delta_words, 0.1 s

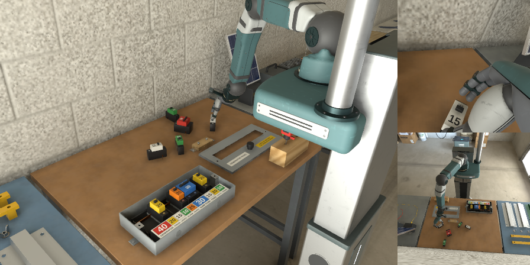R 82 717 1407, -37 93 3, 10 0 100, 57, tips 16 11 124, 21 83 125, 4 83 125. Base. Camera 1588, 1 50 86, 100 -2 0

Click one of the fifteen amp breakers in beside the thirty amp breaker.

R down 11 near 1 tipaway 0 close 9t500505500i500495500m500495500 B500500500
